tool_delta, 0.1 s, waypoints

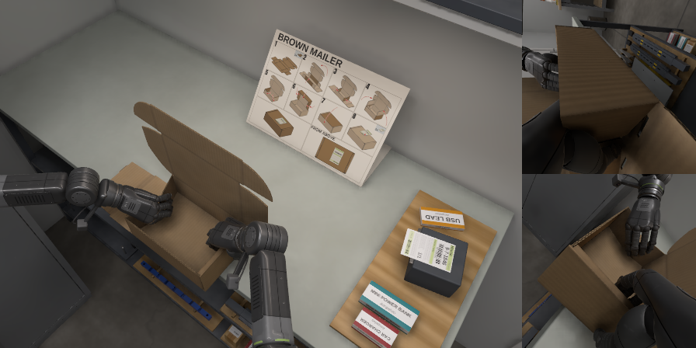R -74 948 491, 5 99 16, -86 -4 50, 38, tips 16 25 124, 21 79 125, 4 77 125, -12 73 122, -27 67 109. L -251 959 623, 44 70 57, -78 -2 63, 0, tips 16 -40 123, 21 -53 126, 4 -50 124, -12 -46 121, -28 -49 109. Base. Camera 1832, 1 79 61, 100 -1 0

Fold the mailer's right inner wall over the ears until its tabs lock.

R494494504501497501496t499504500i500499500m500500500r500499500l500495500 L511501508501497500501t503468483i497522489m501505497r500502499l500499500 B500500500
